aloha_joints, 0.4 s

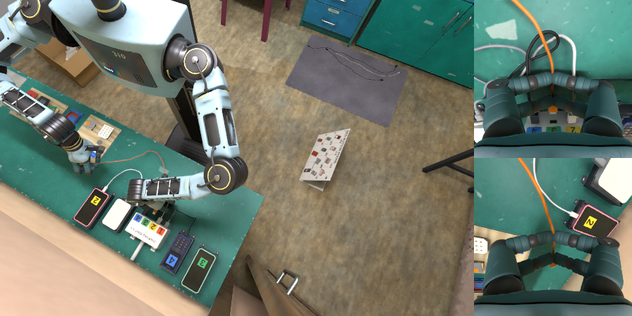R joints 65 49 -93 127 52 -77 63, 376 -118 910, 21 7 -98, 92 33 22, 0, tips 19 -6 108, 19 7 109, -19 6 108, -19 -6 108. L joints 67 39 -105 101 66 -68 -27, 397 146 813, -2 2 -100, 12 99 2, 0, tips 19 5 110, 19 -7 110, -19 -6 106, -19 6 107. Torso joints 775. Base. Camera 424 477 1774, -30 -13 -95, -38 93 -1
[1.178, 0.682, -1.831, 1.760, 1.154, -1.181, -0.479, 0.00, 0.019, 0.005, 0.110, 0.019, -0.007, 0.110, -0.019, -0.006, 0.106, -0.019, 0.006, 0.107, 1.138, 0.857, -1.629, 2.218, 0.908, -1.341, 1.094, 0.00, 0.019, -0.006, 0.108, 0.019, 0.007, 0.109, -0.019, 0.006, 0.108, -0.019, -0.006, 0.108, 0.775, 0.000, 0.000, 0.000]

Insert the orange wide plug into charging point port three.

[1.187, 0.685, -1.818, 1.753, 1.173, -1.182, -0.499, 0.00, 0.019, -0.004, 0.104, 0.019, 0.004, 0.101, -0.019, -0.001, 0.102, -0.019, 0.001, 0.103, 1.136, 0.857, -1.629, 2.218, 0.907, -1.339, 1.094, 0.00, 0.019, 0.001, 0.104, 0.019, -0.002, 0.101, -0.019, -0.002, 0.102, -0.019, 0.002, 0.102, 0.775, 0.000, 0.000, 0.000]
